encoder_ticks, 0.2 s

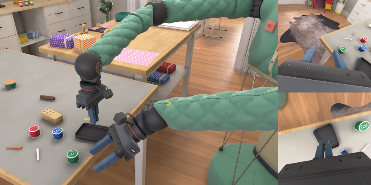R joints 88 5 -99 57 95 -78 91, 958 121 66, 0 4 -100, 64 77 4, 6. L joints 98 48 -121 99 22 -47 -83, 965 335 84, 84 8 -53, 10 -99 0, 58. Torso joints 617. Camera 960 813 573, -21 -84 -50, -97 23 1
3050,2109,917,2702,3123,1158,3086,6,3163,2599,668,3171,2296,1509,1109,58,617

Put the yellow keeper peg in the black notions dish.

3050,2078,873,2698,3081,1172,3101,0,3178,2636,659,3182,2300,1529,1089,58,620
